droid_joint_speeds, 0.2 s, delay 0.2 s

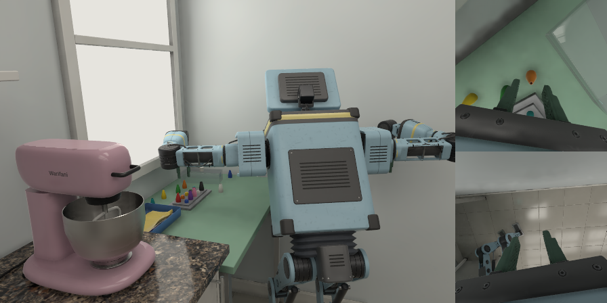R joints 118 109 -76 142 100 -97 48, 262 -434 116, 0 0 -100, -25 -97 0, 42. L joints 103 80 -69 91 87 -94 31, 465 550 71, 0 0 -100, 36 -93 0, 42. Torso joints 360. Base. Camera -1231 402 609, 97 -5 -24, -6 -100 -3

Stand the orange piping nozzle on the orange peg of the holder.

[0.00, 0.00, 0.01, 0.00, 0.01, -0.01, 0.00, 0.62, 0.29, 0.02, -0.45, 0.00, 0.05, 0.17, 0.00, 0.62, -0.002, 0.000, 0.000, 0.00]
